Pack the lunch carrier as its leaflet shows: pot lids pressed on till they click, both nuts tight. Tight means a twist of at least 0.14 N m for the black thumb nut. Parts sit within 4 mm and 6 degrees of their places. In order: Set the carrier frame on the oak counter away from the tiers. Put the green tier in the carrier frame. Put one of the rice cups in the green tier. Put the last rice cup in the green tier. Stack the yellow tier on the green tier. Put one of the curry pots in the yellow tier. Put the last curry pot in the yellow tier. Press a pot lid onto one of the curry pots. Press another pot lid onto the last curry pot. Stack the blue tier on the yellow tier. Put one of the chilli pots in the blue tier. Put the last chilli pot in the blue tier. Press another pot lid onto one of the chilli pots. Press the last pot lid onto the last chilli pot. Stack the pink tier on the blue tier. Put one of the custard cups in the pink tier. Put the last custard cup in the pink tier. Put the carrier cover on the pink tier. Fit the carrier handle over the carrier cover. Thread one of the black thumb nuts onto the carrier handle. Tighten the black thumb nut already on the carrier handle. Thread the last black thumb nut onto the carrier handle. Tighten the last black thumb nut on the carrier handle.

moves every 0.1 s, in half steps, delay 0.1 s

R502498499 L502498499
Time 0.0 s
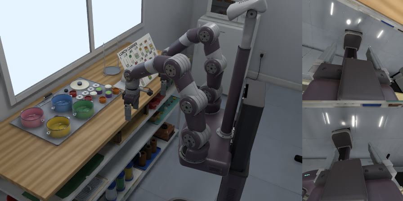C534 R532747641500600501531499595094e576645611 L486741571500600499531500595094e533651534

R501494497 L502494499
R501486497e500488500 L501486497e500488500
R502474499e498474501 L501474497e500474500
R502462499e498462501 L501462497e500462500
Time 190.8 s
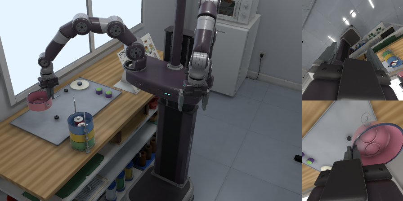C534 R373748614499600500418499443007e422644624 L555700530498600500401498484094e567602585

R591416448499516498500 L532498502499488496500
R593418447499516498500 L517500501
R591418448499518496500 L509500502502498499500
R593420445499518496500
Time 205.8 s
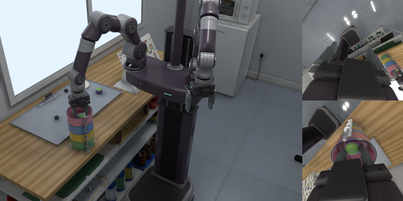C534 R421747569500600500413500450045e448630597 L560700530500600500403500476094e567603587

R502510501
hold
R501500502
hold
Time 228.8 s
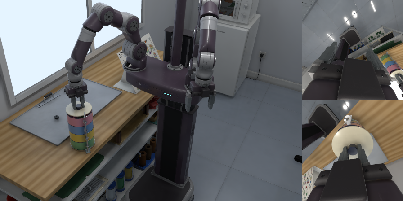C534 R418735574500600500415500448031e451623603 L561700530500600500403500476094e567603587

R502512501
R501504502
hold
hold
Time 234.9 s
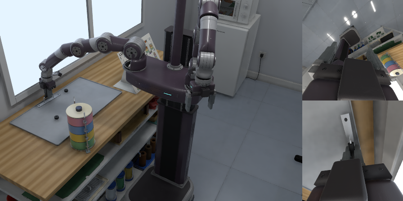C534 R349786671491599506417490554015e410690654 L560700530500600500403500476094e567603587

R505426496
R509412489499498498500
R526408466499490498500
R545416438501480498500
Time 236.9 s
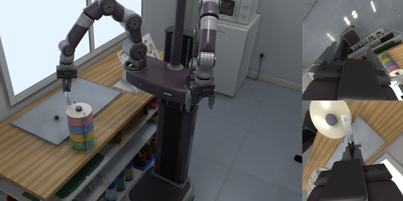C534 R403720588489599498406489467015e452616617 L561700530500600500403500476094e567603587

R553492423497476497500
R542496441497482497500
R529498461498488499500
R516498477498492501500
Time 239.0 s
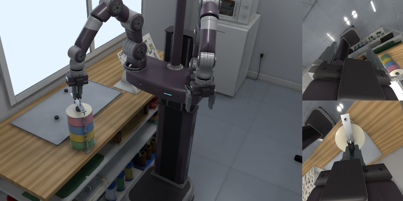C534 R418720573492600496413491451015e460615610 L561700530500600500403500476094e567603587

R501514502
R500516500
R502516501
R502516501
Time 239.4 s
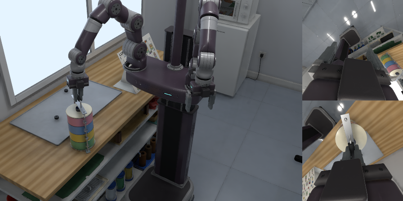C534 R418724574492600496413492451015e458616609 L561700530500600500403500476094e567603587

R501514502
R501512502
hold
hold
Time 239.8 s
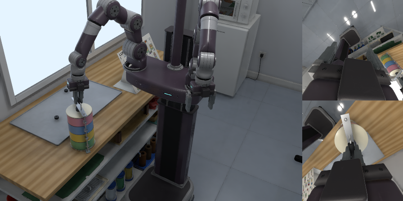C534 R418727574492600496413492451015e457618608 L561700530500600500403500476094e567603587

hold
R502498501500500500527
hold
hold
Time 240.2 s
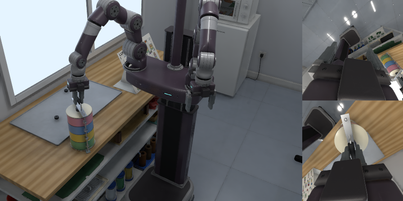C534 R418727574492600496413491451036e457618608 L561700530500600500403500476094e567603587

R501500502
R501488502501500498500
R502468501503500495500
R494448510504498493500
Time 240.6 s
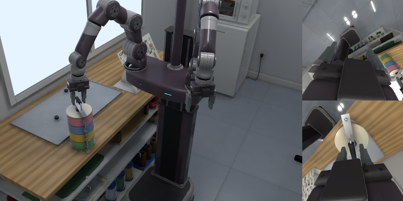C534 R419727574493600497413492451042e457618608 L561700530500600500403500476094e567603587

R482438526506498490500
R459454547504498491500
R433490571
R423534582
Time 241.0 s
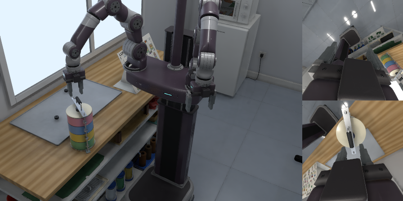C534 R414716579499600499413499450042e457614613 L561700530500600500403500476094e567603587

R428568578
R434588568502498501500
R439596565
R443596564501498504500
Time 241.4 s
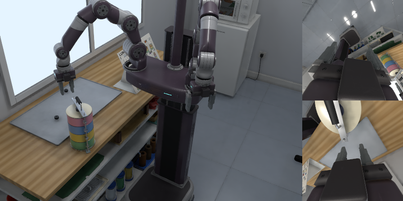C534 R399728595501600500414501449042e444622616 L561700530500600500403500476094e567603587

R444598566
R441598564501498504500
R441598564
R444594561501498502500
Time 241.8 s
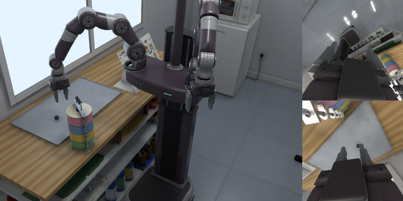C534 R387749608501600500414501448042e428637620 L561700530500600500403500476094e567603587

R450588558
R458574549501498504500
R465558539
R475542528
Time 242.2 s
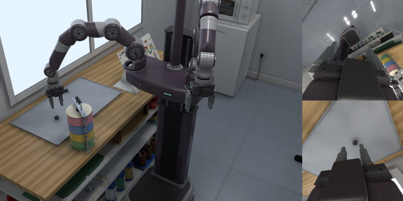C534 R376768620502600500415501447042e417654626 L560700530500600500403500476094e567603587

R485528519
R493514510
hold
hold
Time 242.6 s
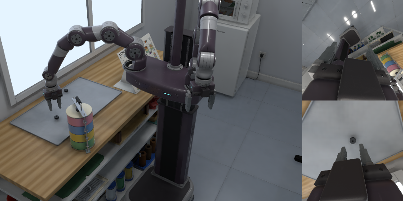C534 R372775625501600500415501447042e414661628 L560700530500600500403500476094e567603587

hold
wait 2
R504498499
hold
hold
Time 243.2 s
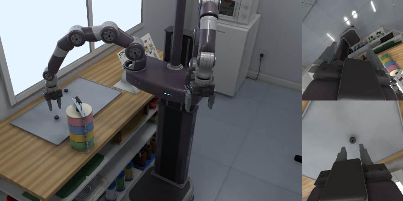C534 R372775625500600500415500447042e414661628 L560700530500600500403500476094e567603587

hold
R504512499
R504530499500498500500
R503546497
R501550498
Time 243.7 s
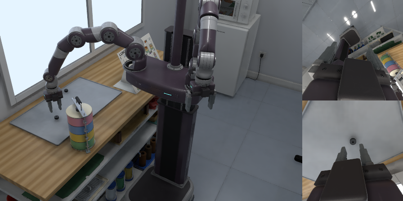C534 R372778625500600500416501446042e413664628 L561700530500600500403500476094e567603587

R502548499
R502540499
R502526499
R502514499
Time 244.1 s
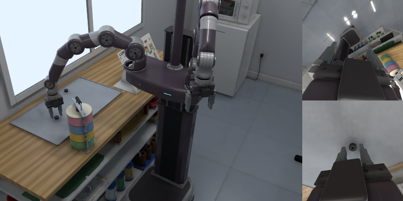C534 R372789624501600500416501446042e412674628 L560700530500600500403500476094e567603587

R502504501
hold
R502498499
R502498499
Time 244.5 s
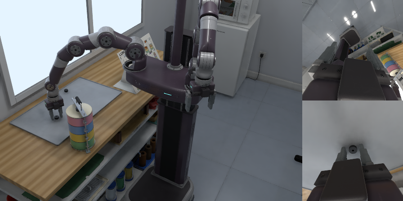C534 R372791624500600500416500446042e412676628 L560700530500600500403500476094e567603587

R502498499500500500460
R502498501498500501460
R502498501498500501467
hold
R502494499
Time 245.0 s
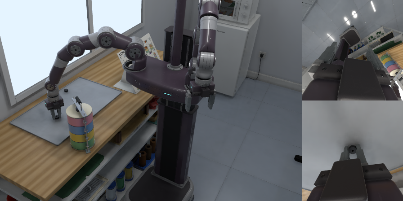C534 R372791624500600500416500446025e412676628 L560700530500600500403500476094e567603587

R502476499
R502454499
R504430499
R506416498
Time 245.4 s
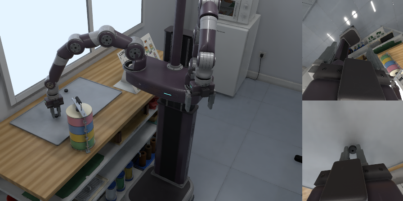C534 R372786624500600499416499446025e412671628 L560700530500600500403500476094e567603587

R511408495500498500500
R518408489500492500500
R529414477501476498500
R538424466501460498500
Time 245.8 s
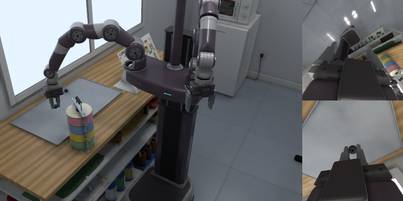C534 R374768623499600499417498444025e417655628 L560700530500600500403500476094e567603587

R547430460499452498500
R553432458499452498500
R555432458499452498500
R554432456499450498500
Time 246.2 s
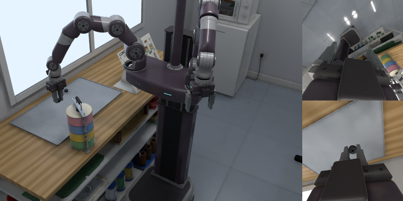C534 R382753615499600500438499421025e425640623 L560700530500600500403500476094e567603587

R552434456499452498500
R552434456499452498500
R552434456499450498500
R552432456499450498500
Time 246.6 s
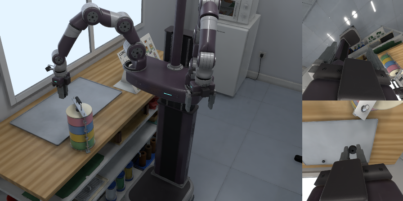C534 R393739606499600500469500405025e436628619 L561700530500600500403500476094e567603587

R552432456499452498500
R552434456499452498500
R547442462499458498500
R537452469499466498500
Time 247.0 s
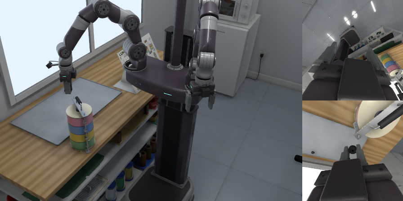C534 R403725596499600500505500400025e449618618 L561700530500600500403500476094e567603587

R525466478499474498500
R517480487499484498500
R509490493
R502496499500498500500
